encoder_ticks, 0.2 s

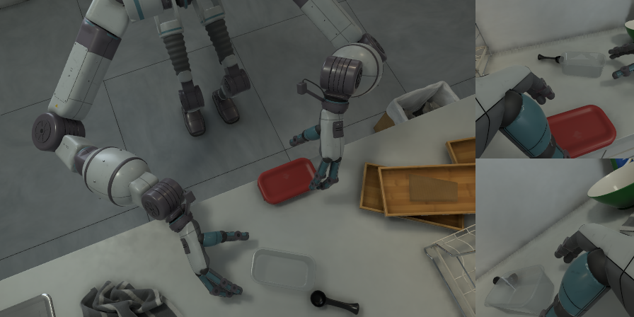R joints 79 49 -38 105 -143 43 -78, 905 -199 51, 47 77 -43, 85 -52 -1, 115, tips 22 -10 153, 30 125 155, 6 127 154. L joints 86 32 -30 119 50 -95 60, 737 65 94, 0 -42 -91, -100 1 0, 115, tips 22 9 153, 30 -126 154, 6 -127 154. Torso joints 278. Camera 997 -241 1048, -33 14 -93, 38 93 0
2948,2603,1610,3243,416,2534,1165,115,22,-10,153,30,125,155,6,127,154,3031,2411,1702,3406,2613,971,2733,115,22,9,153,30,-126,154,6,-127,154,278

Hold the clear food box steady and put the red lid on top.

2945,2561,1600,3217,376,2530,1170,98,22,0,153,30,116,155,6,116,154,3029,2398,1676,3392,2588,992,2738,112,22,8,153,30,-124,155,6,-126,154,278
